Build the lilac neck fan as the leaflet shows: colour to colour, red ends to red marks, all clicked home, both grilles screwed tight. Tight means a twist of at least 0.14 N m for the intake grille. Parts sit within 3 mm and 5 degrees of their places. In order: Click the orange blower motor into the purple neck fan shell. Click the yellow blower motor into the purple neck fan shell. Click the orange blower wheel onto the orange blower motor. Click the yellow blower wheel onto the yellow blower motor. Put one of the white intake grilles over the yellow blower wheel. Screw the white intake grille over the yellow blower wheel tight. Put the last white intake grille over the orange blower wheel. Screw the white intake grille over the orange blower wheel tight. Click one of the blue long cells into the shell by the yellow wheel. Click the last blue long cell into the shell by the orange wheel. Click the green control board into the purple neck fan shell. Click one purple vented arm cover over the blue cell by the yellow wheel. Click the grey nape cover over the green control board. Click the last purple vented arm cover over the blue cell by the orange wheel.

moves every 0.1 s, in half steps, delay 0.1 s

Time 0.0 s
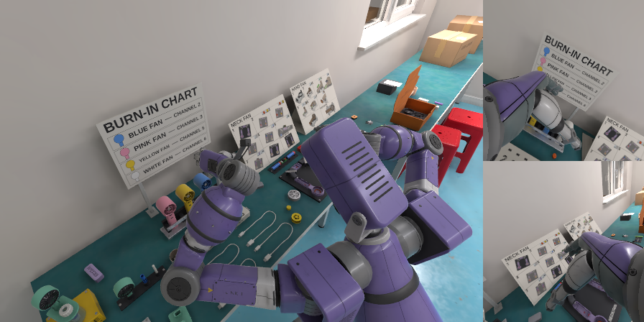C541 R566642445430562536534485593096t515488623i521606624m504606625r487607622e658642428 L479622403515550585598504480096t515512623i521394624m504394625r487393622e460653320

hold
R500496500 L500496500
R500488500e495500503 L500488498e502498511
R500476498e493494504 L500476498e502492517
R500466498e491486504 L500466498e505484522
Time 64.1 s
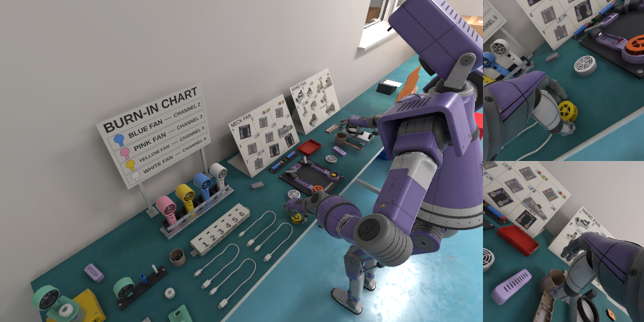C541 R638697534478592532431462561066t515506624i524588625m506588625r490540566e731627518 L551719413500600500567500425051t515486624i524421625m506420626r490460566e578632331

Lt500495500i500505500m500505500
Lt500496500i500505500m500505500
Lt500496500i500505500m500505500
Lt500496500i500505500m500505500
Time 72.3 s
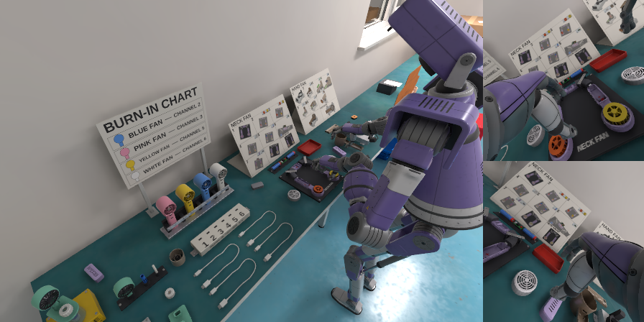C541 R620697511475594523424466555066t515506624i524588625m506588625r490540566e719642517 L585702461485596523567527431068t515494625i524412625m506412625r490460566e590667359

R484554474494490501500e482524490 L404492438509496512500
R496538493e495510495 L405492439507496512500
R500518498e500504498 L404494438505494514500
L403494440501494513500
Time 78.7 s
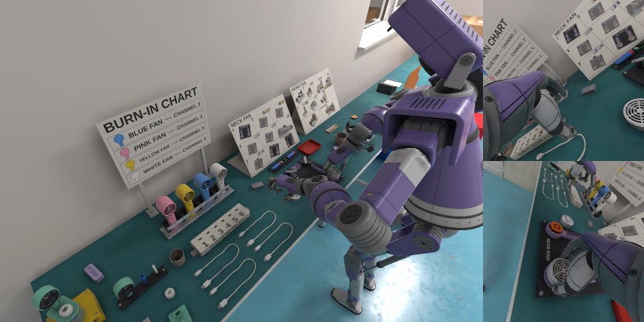C541 R606713473500600500405500467050t515514624i524579625m506580625r490543556e689646522 L531697428464592516567537436067t515494624i524413625m506412625r490460566e568628337

Rt502525495
hold
R500504500500506500500
R500504500500534500500
R500504500500566500500e523556456
R500504500500594500500
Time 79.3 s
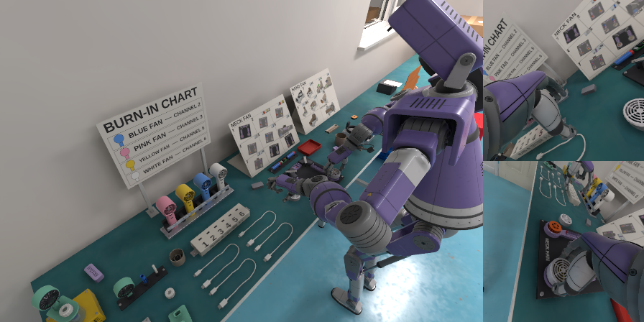C541 R606713473500600500404500471050t515514624i524579625m507580625r490543556e690648521 L531698428464592516567537436067t515494624i524413625m506412625r490460566e568628337

R500504500500610500500
R500504500500618500500e484586402
R500504500502616500500
R500504500502606500500
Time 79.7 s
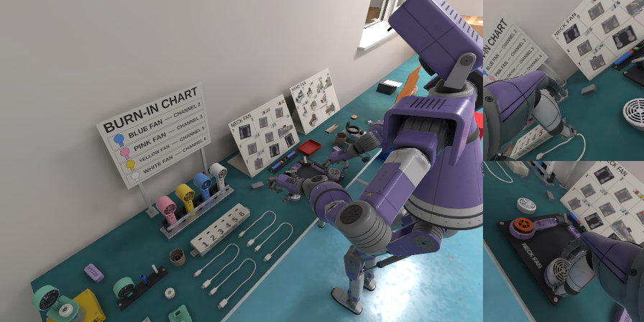C541 R606713473500600499411501545050t514514624i524579625m507580625r490543556e691664505 L531697428464592516567537436067t515494624i524413625m506412625r490460566e568628337

R502504500502592499500e455548411
R502504500502556499500t504524496
hold
R502502500500506500500
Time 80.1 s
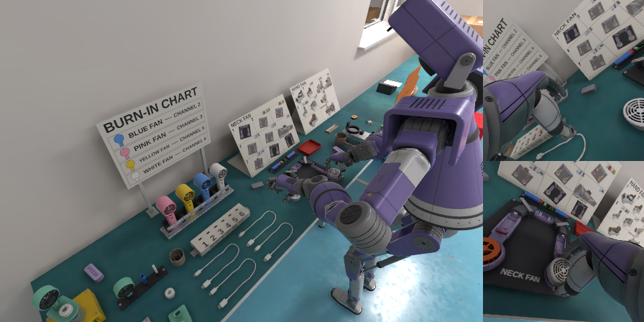C541 R606713473500600500452500588050t514514624i524579625m507580625r490543556e684674489 L531698428464592516567537436067t515494624i524413625m506412625r490460566e568628337

hold
Rt502518497i499491499m500491499
Rt500506500i499497500m500497500
R500502500t500499500i500501500m500501500
R500502500500498500500t500499500i500501500m500501500
R500502500500492498500t500498500i500502500m500502500
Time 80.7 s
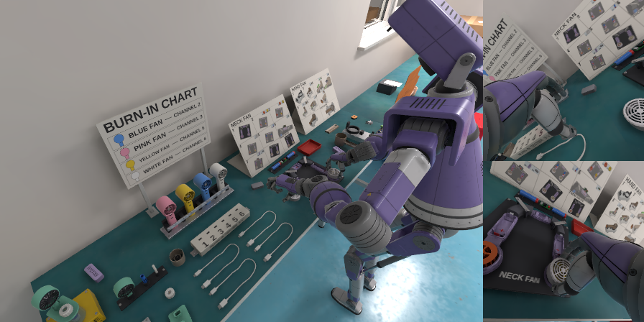C541 R606713473500600500455500589053t515513624i524580625m506581625r490543556e683674488 L531697428464592516567537436067t515494624i524413625m506412625r490460566e568628337

R500500500500466500500t500498500i500502500m500502500
R500500500500434500500t500494500i500505500m500506500r500499502
R500500500500408500500m500506500r500499505e541448590
R500500500500396500500t500497500m500503500r500499505
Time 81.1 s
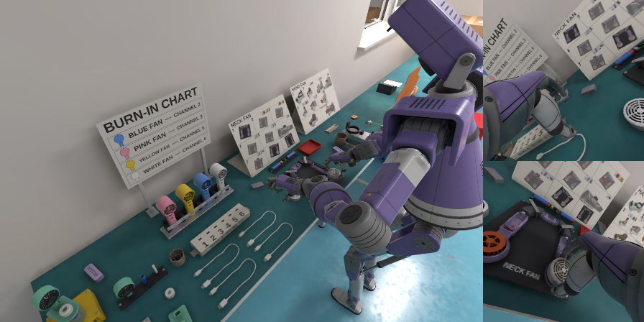C541 R606713473500600500441500581057t515511624i524583625m506583625r490543556e687671494 L531698428464592516567537436067t515494624i524413625m506412625r490460566e568628337

R502498500498388501500r500499505e529420603
R502500500498386501500r500499505
R502498500498386500500m500499500r500499505
R500498500498388500500e461400577
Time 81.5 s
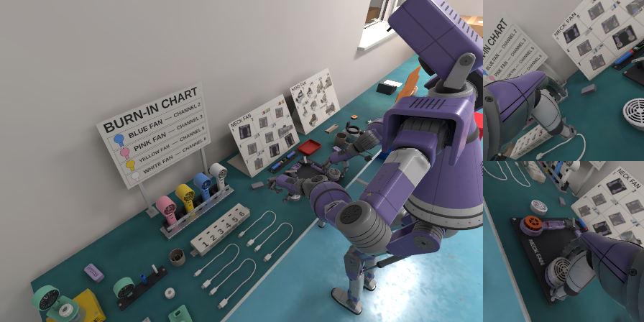C541 R607714472501600501400500510065t515507624i524586625m506587625r490541563e692657513 L531698428464592516567537436067t515494624i524413625m506412625r490460566e568628337

R498498501496398501500
R497498503496410501500
R500498502498416500500
R499496506500422500500
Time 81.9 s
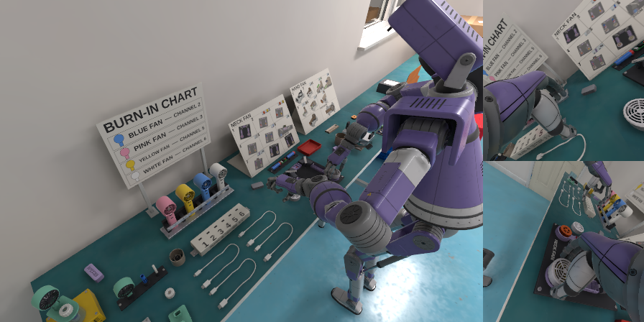C541 R607714472500600500419500441064t515507624i524586625m506587625r490541566e682638527 L531698428464592516567537436067t515494624i524413625m506412625r490460566e568628337

R497498505500426498500e438466500
R496500501500420498500e459512484
R499500498498404500500
R500498498498392500500
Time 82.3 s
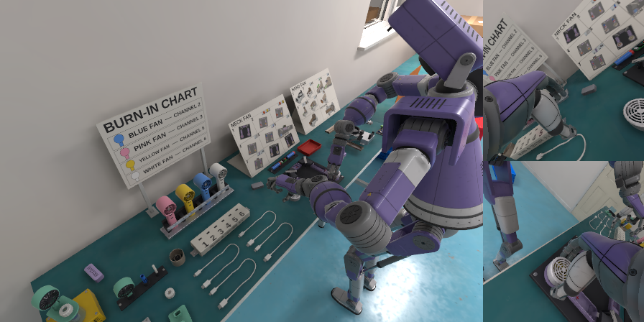C541 R606713473500600501461501408064t515507624i524586625m506587625r490541566e669630528 L531697428464592516567537436067t515494624i524413625m506412625r490460566e568628337

R499498498498386500500
R499500498500386498500e404500453
R498500500500386498500 L500500500
R500498502502386500500
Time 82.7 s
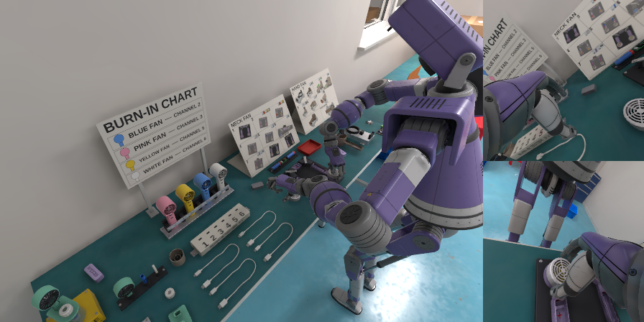C541 R606713473500600499537499407064t515507624i524586625m506587625r490541566e654633520 L531698428464592516567537436067t515494624i524413625m506412625r490460566e568628337

R500500502502386500500e421486444
R500500502504390501500
R498500501504398499500
R500500502502424499500
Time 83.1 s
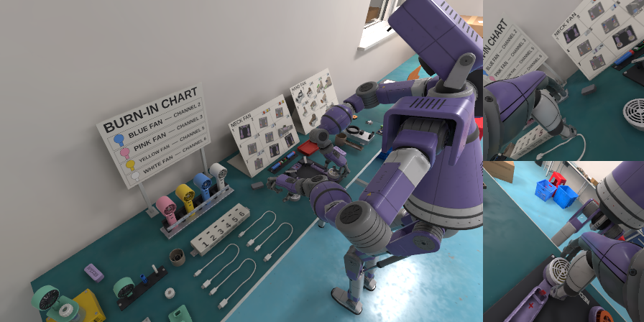C541 R606713473499600499592500462064t515507624i524586625m506587625r490541566e638631510 L531697428464592516567537436067t515494624i524413625m506412625r490460566e568628337

R500500502502458500500
hold
R500500500502498500500
hold
